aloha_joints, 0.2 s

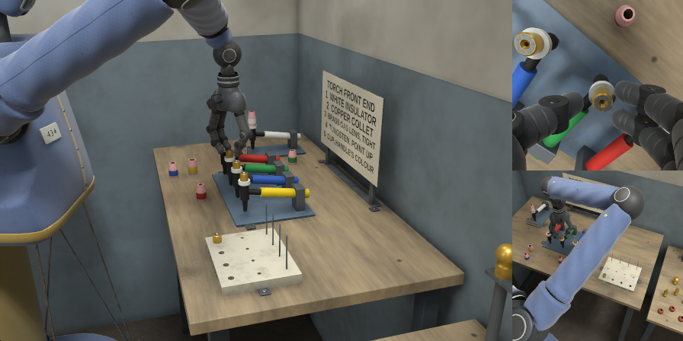R joints 122 9 -104 113 -70 26 51, 587 126 142, -1 0 -100, -80 60 0, 28, tips 0 -25 177, 15 25 178, -15 25 178. Torso joints 538. Base. Camera 731 -1221 611, -5 93 -37, 100 4 -2
[2.129, 0.166, -1.816, 1.980, -1.214, 0.450, 0.898, 0.19, 0.000, -0.025, 0.177, 0.015, 0.025, 0.178, -0.015, 0.025, 0.178, 0.538, 0.000, 0.000, 0.000]

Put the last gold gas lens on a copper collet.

[2.153, 0.181, -1.799, 1.978, -1.231, 0.482, 0.885, 0.19, 0.000, -0.025, 0.176, 0.015, 0.025, 0.178, -0.015, 0.025, 0.178, 0.538, 0.000, 0.000, 0.000]
